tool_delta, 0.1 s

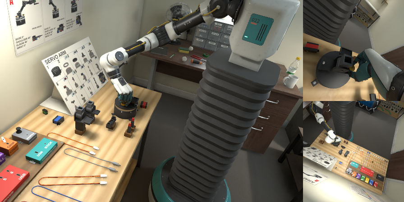R -29 662 957, 0 100 0, 82 -1 -57, 10, tips 15 30 124, 16 64 125, 6 45 63, -10 42 57, -22 42 52. Base. Camera 758, 10 55 83, 99 -17 0

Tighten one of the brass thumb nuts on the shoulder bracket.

R500500500500500500507t496496500i504504500m500500502r500499502l500499501 B500500500
